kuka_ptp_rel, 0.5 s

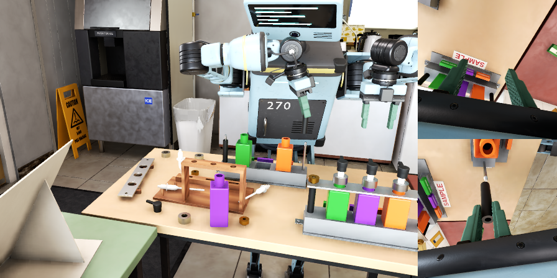R joints 137 24 -86 109 112 -78 -9, 408 9 255, -3 30 -95, -99 -10 0, 16. L joints 137 41 -89 100 -74 100 -120, 499 201 251, 0 0 -100, 2 100 0, 62. Torso joints 383. Base. Camera 1571 -187 576, -94 -9 -34, -10 99 0

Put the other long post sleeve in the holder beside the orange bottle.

R: PTP_REL {A1 -2.34, A2 -1.04, A3 -1.32, A4 1.34, A5 -3.20, A6 2.03, A7 1.68}
R: GRIP(0.0)
L: PTP_REL {A1 -0.07, A2 0.06, A3 -0.03, A4 0.04, A5 -0.03, A6 -0.06, A7 -0.03}
